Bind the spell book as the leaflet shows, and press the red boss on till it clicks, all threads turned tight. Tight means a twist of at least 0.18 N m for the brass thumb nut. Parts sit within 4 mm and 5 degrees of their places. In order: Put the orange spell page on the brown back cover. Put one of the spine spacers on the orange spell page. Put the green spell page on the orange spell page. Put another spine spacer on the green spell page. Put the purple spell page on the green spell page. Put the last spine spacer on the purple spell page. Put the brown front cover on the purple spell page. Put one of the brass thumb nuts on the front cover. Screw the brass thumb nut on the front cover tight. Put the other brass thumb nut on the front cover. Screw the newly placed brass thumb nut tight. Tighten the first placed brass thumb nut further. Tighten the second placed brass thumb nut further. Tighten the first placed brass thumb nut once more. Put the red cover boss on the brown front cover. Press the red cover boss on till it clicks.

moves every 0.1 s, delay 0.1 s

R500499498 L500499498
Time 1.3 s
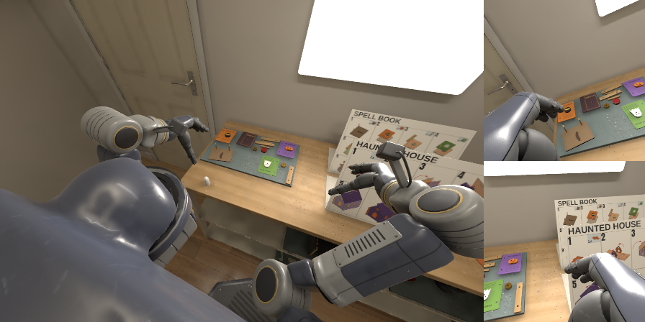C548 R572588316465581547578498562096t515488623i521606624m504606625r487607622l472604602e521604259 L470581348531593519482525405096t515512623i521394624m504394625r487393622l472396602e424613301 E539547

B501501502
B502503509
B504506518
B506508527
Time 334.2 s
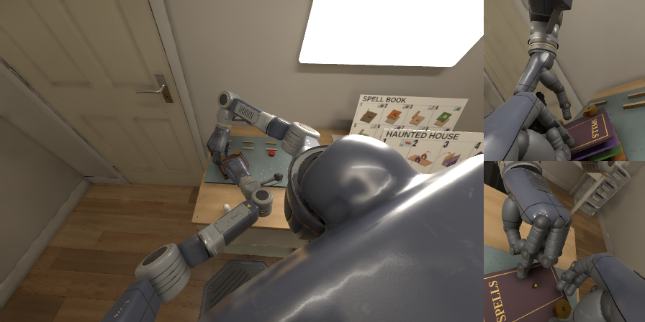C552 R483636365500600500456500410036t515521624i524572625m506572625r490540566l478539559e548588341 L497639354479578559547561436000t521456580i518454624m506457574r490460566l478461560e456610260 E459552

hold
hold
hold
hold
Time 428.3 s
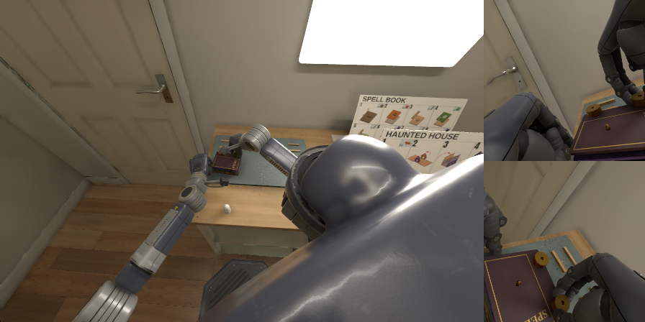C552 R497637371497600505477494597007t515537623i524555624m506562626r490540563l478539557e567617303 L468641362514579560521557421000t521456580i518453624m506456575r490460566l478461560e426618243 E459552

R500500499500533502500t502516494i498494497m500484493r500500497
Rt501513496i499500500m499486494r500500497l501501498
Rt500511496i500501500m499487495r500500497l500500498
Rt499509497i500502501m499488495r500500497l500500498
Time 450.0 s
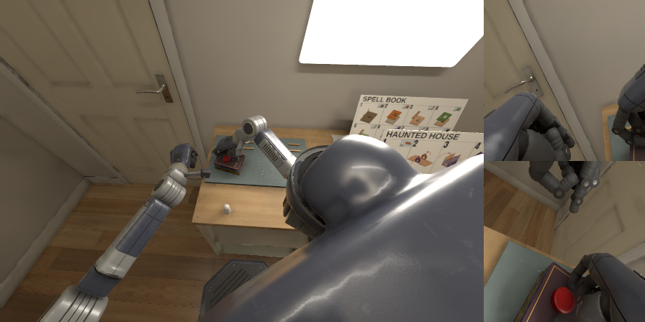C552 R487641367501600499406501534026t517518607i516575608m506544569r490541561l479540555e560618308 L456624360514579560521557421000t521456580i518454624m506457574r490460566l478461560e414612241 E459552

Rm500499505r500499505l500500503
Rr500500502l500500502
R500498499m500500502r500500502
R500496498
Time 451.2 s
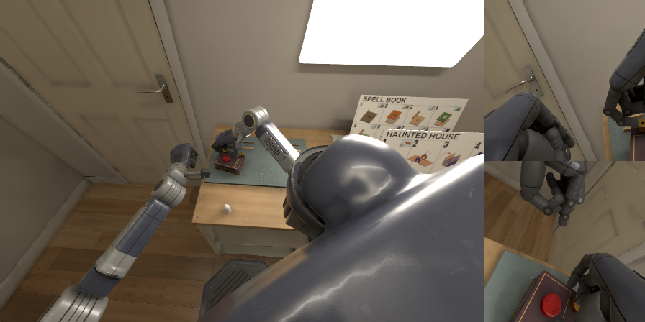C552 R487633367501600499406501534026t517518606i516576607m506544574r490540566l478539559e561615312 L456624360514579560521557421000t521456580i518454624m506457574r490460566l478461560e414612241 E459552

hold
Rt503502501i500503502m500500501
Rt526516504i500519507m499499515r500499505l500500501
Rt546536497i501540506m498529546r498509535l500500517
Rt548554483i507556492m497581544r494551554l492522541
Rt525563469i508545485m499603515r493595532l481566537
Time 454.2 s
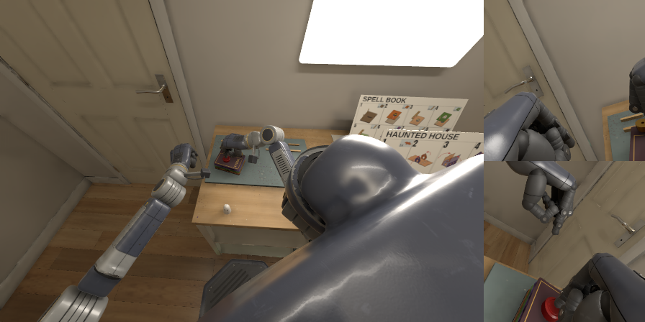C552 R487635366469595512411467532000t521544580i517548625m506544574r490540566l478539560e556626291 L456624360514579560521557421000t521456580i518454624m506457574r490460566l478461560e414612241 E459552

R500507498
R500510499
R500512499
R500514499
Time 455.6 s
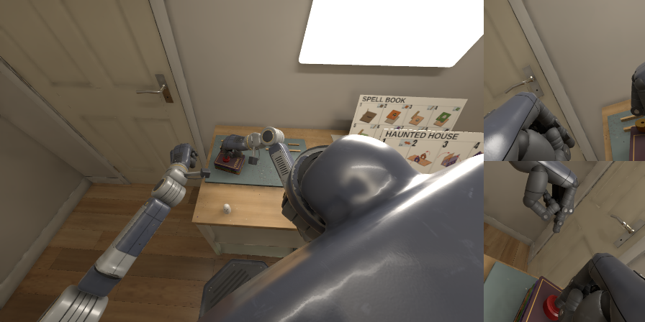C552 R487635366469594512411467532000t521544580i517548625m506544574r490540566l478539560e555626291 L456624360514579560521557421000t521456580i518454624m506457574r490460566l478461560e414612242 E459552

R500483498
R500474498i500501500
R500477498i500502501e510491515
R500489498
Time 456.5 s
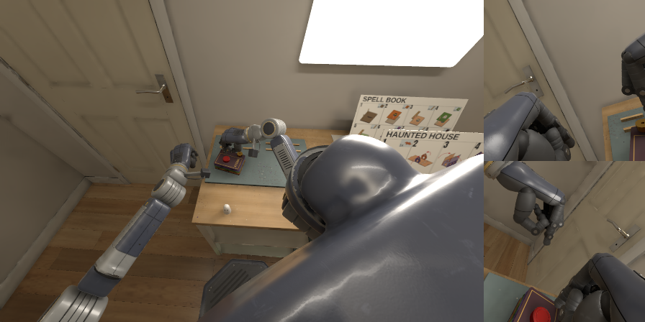C552 R487626366470595511411468533000t521544580i518548625m506544574r490540566l478539560e559623296 L456624360514579560521557421000t521456580i518454624m506457574r490460566l478461560e414612241 E459552

R495503521494490505500
R493506532492488506500
R491510537492487506500
R492514534494489506500
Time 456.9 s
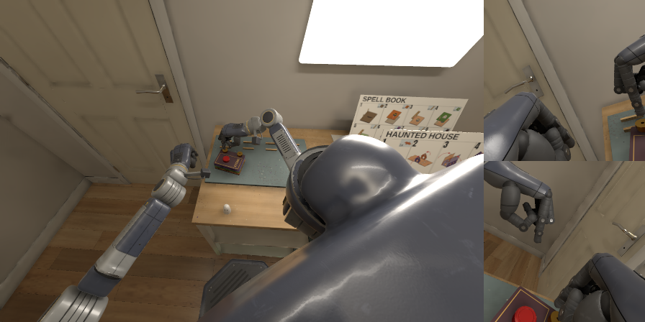C552 R484629378462592495409463520000t521544580i518548625m506544574r490540566l478539560e560614313 L456624360514579560521557421000t521456580i518454624m506457574r490460566l478461560e414612241 E459552

R496518527496492505500
R499520514498496502500
R501519504
R501516499500500500500
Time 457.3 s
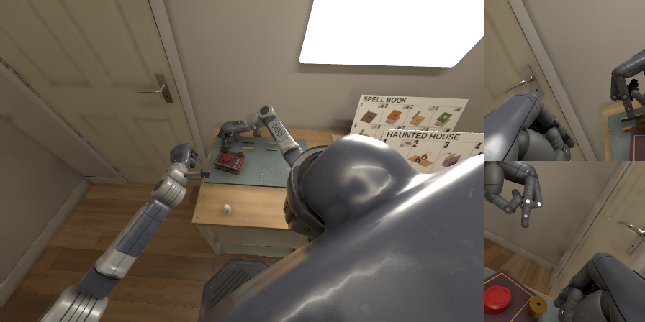C552 R483638386458590488410460515000t521544580i518548625m506544574r490540566l478539560e556611321 L456624360514579560521557421000t521456580i518454624m506457574r490460566l478461560e414612241 E459552

R500511497
R498505494
R497501492
R496500491
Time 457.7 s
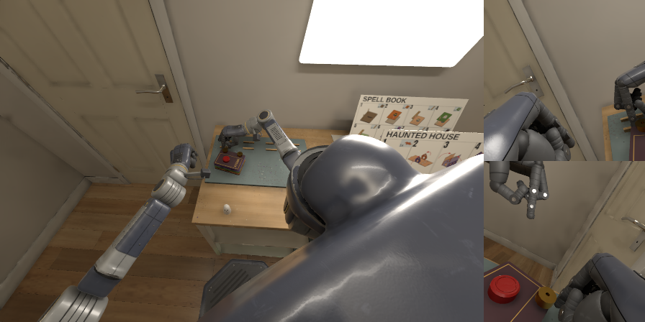C552 R482641384458590488410460515000t521544580i518548625m506544574r490540566l478539560e556612319 L456624360514579560521557421000t521456580i518453624m506457574r490460566l478461560e414612241 E459552

R495499490e502502496
R494498490e503502496
R494499490
R495499490
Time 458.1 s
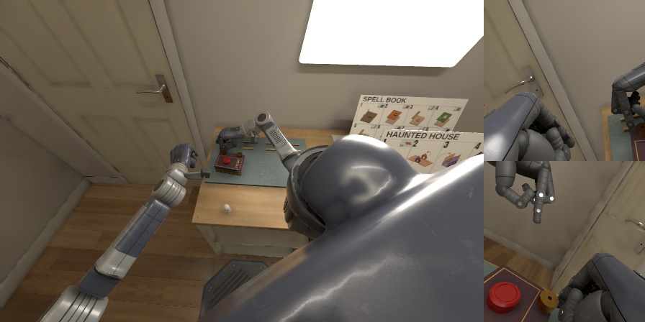C552 R480641381458590488410460515000t521544580i518548624m506544574r490540566l478539560e556614317 L456624360514579560521557421000t521456580i518453624m506457574r490460566l478461560e414612241 E459552

R496499491
R497499494
R498500496
hold
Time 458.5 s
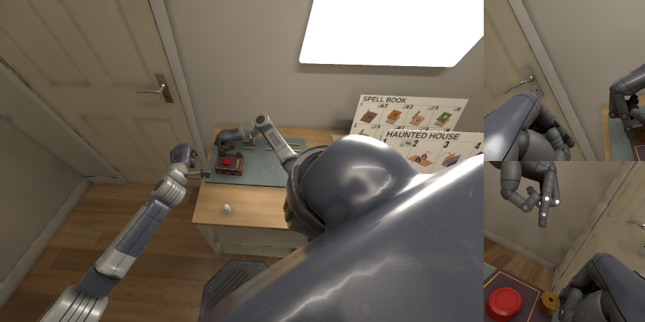C552 R478641379458590488410460515000t521544580i518548625m506544574r490540566l478539560e556615315 L456624360514579560521557421000t521456580i518453624m506457574r490460566l478461560e414612241 E459552

hold
hold
R500497502
R500494504
R500486504
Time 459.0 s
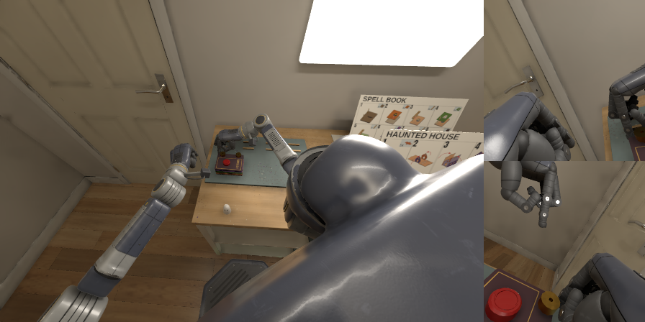C552 R478640379458590488410460515000t521544580i518548625m506544574r490540566l478539560e556614317 L456624360514579560521557421000t521456580i518454624m506457574r490460566l478461560e414612241 E459552

R500478503
R502471499
R507466493501501500500
R522458481503505501500e519502485
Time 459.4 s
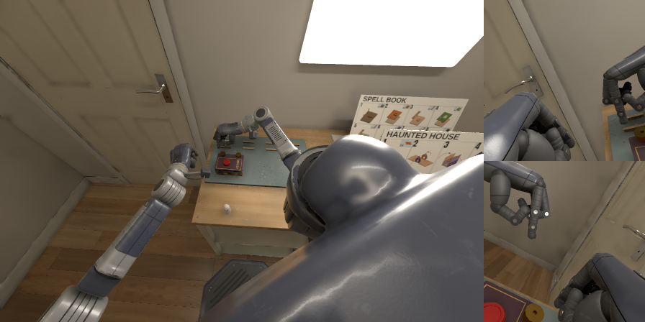C552 R479630380458590488410460515000t521544580i518548625m506544574r490540566l478539560e558612318 L456624360514579560521557421000t521456580i518454624m506457574r490460566l478461560e414612241 E459552

R536452469506508502500e525510468
R542461464507509502500e519516458
R542477464506509502500e508520453
R541489465506509502500e493524449
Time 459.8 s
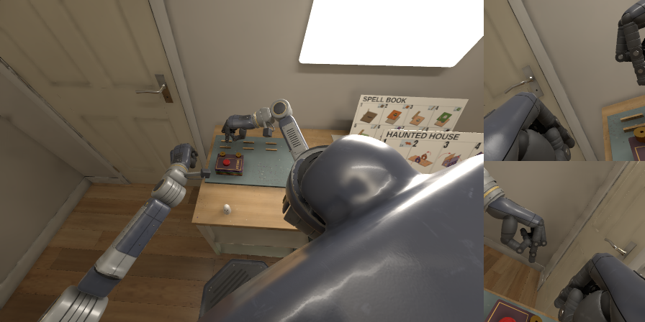C552 R494613368456590502413456522000t521544580i518548625m506544574r490540566l478539560e565619301 L456624360514579560521557421000t521456580i518454624m506457574r490460566l478461560e414612241 E459552

R541496466506509503500e473528450
R535501471505508503500e463524459
R525504478504506502500e466515472
R514504487e480507486
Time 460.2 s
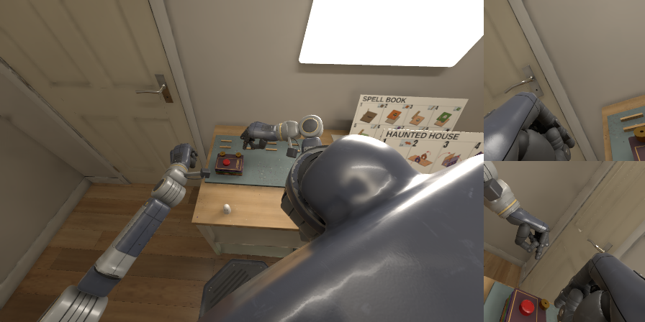C552 R509612355453587516418450529000t521544580i518548624m506544574r490540566l478539560e551629283 L456624360514579560521557421000t521456580i518454624m506457574r490460566l478461560e414612241 E459552

hold
hold
R500500499
R500499498500500500500
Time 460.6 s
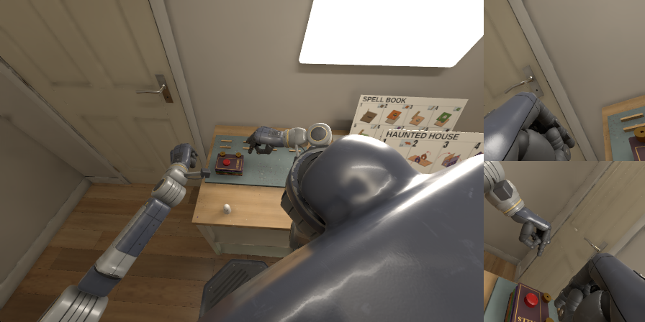C552 R512613353453587517419450530000t521544580i518548624m506544574r490540566l478539560e550629282 L456624360514579560521557421000t521456580i518454624m506457574r490460566l478461560e414612241 E459552

R500499498
Rt500500501i499502501
Rt500500513i499514504m500500508r500499503
Rt498486535i499530504m499509529r500497518l501497510
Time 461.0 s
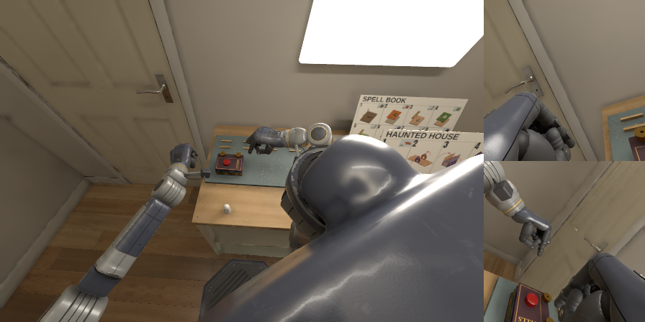C552 R512613353453587517419450530000t521544581i517549625m506544575r490540566l478539560e550629282 L456624360514579560521557421000t521456580i518454624m506457574r490460566l478461560e414612241 E459552

Rt495458543i501549501m498536547r498519546l499506534
Rt495447530i503546497m498559541r497552552l495535547
Rt497459511i504530496m499554522r498567535l492564533
Rt499479498i503514496m500528503l495558510
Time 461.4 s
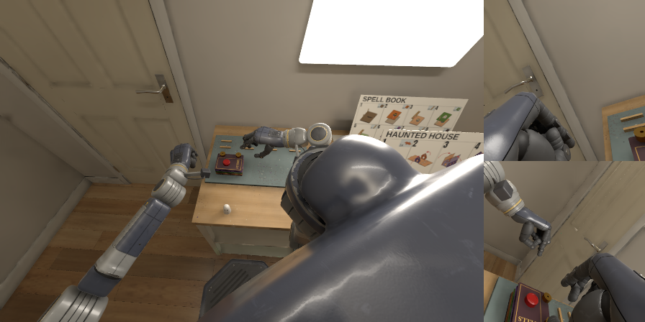C552 R512613353453587517419450530075t516501626i518598626m504586625r487569620l475555603e550629282 L456624360514579560521557421000t521456580i518454624m506457574r490460566l478461560e414612241 E459552

Rt500492498m500511499l498534494
Ri501503499r500507498l501512495
Rr500503499
Lt500499504i499494502m500500501
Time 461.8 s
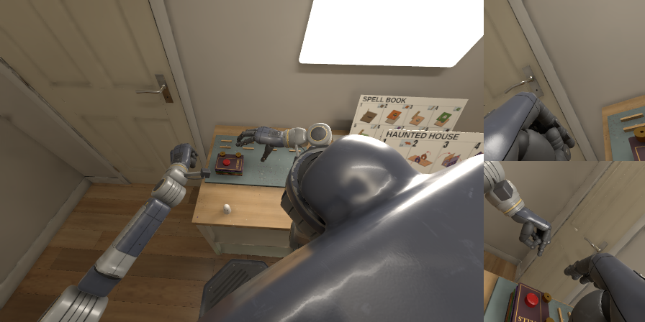C552 R512613353453587517419450530096t516488623i521603625m504606625r488606622l472602603e550629282 L456624360514579560521557421000t521456580i518454624m506457574r490460566l478461560e414612241 E459552

Lt499503521i498479505m499499515r500501508l500501502
Lt497522540i500460504m498482538r499498529l501502519
Lt495545539i503452500m498451547r498469552l498485542
Lt496550523i504460496m499441534r498442547l495449544
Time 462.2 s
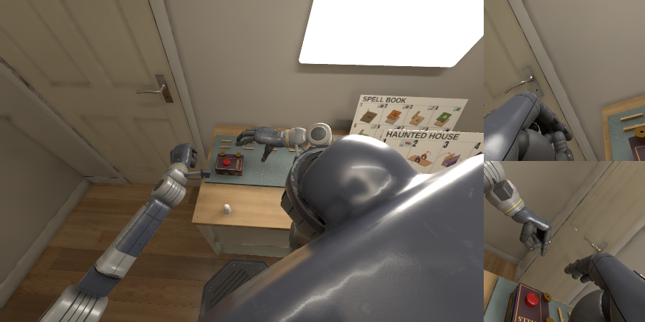C552 R512613353453587517419450530096t516488623i521605624m504606625r488607621l472604602e550629282 L456624360514579560521557421011t519465610i516428629m505450601r489462585l479464571e414612241 E459552

Lt498536506i504477496m500454514r499441526l493438525
Lt499518498i502489497m500479501l495449501
Lt500507498m500492499r500482498l500480494
Ll501491495
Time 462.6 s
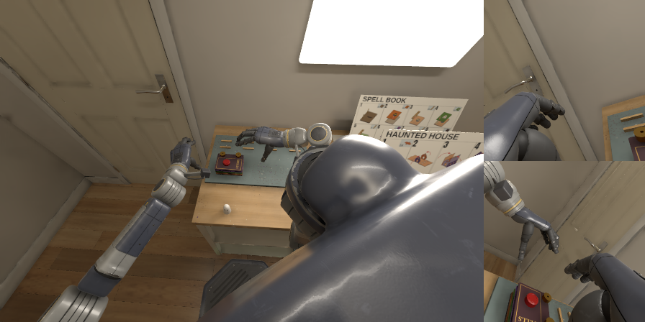C552 R512613353453587517419450530096t516488623i521605624m504606625r488607621l472604602e550629282 L456624360514579560521557421096t515510624i521396625m504396625r488400623l471401605e414612241 E459552

Ll501496498
Ll500498499
Lr500499500l500499500
hold
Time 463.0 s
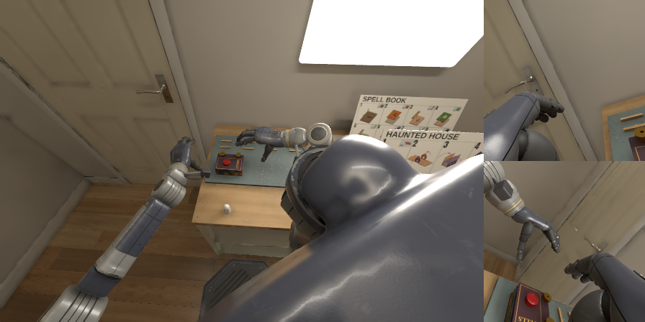C552 R512613353453587517419450530096t516488623i521605624m504606625r488607621l472604602e550629282 L456624360514579560521557421096t515512623i521394624m504393625r488394622l472396602e414612241 E459552

hold
hold
hold
hold
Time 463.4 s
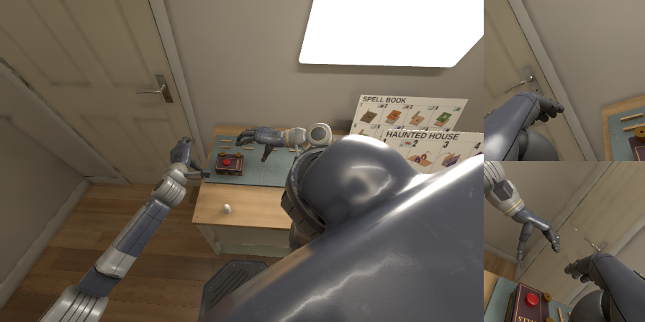C552 R512613353453587517419450530096t516488623i521605624m504606625r488607621l472604602e550629282 L456624360514579560521557421096t515512623i521394624m504393625r488393622l472397603e414612241 E459552

hold
hold
hold
hold
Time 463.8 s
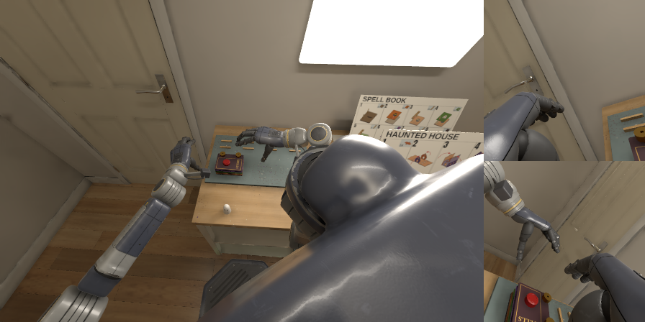C552 R512613353453587517419450530096t516488623i521605624m504606625r488607621l472604602e550629282 L456624360514579560521557421096t515512623i521394624m504393625r488393622l472397603e414612241 E459552

done
